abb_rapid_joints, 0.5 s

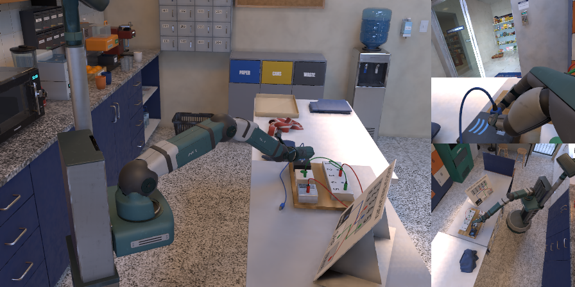R joints -18 70 56 -15 60, 864 299 97, 45 70 -56, 88 -44 16, 2, tips 18 35 124, 16 57 125, 6 46 62. Torso joints 656. Base. Camera -195 -1120 855, 38 84 -38, 91 -40 1
MoveAbsJ [-17.9,69.6,56.3,-15.4,60.5], vmax, fine, tool0;
g_MoveTo 1.8;
Set_thumb [18.1,34.7,124.2];
Set_index [15.9,57.4,125.0];
Set_middle [6.4,45.6,62.1];
Set_torso [655.6];
Set_base [0.0,0.0,0.0];

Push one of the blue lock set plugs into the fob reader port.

MoveAbsJ [-18.0,70.2,56.6,-17.5,59.9], vmax, fine, tool0;
g_MoveTo 0.6;
Set_thumb [18.1,47.7,120.2];
Set_index [17.7,44.5,120.2];
Set_middle [6.4,45.7,62.0];
Set_base [-0.1,0.0,0.0];
